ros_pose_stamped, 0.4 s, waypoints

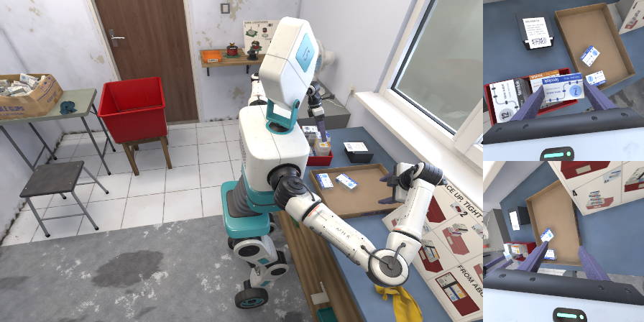R 466 -178 225, 15 48 -86, -34 -80 -50, 78. L 410 263 172, 30 -32 -90, -24 -94 26, 93. Base. Camera -185 -707 955, 12 72 -68, 99 -15 1
right_pose: {position: {x: 0.4664, y: -0.1776, z: 0.2253}, orientation: {x: -0.947, y: 0.185, z: -0.031, w: 0.260}}
right_gripper: {position: 0.0781}
left_pose: {position: {x: 0.4100, y: 0.2634, z: 0.1718}, orientation: {x: 0.969, y: -0.099, z: 0.168, w: 0.149}}
left_gripper: {position: 0.0931}
base: {forward: 0.0000, left: 0.0000, turn_left: 0.000}

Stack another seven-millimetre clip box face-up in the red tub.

right_pose: {position: {x: 0.4664, y: -0.1774, z: 0.2252}, orientation: {x: -0.947, y: 0.186, z: -0.029, w: 0.260}}
left_pose: {position: {x: 0.3831, y: 0.3023, z: 0.1387}, orientation: {x: 0.995, y: -0.069, z: 0.077, w: 0.005}}
left_gripper: {position: 0.0831}
